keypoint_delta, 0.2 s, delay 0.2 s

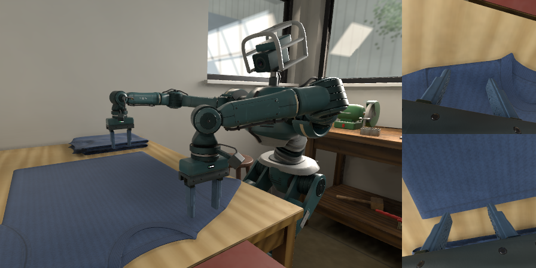R -357 247 1022, 1 100 0, -81 1 -58, 59. L 10 271 504, -1 100 -1, -81 -1 -59, 60. Base. Camera 1101, 0 19 98, 100 -1 0

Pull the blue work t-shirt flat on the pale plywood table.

R496531497500500501500500501 L501507501 B500500500
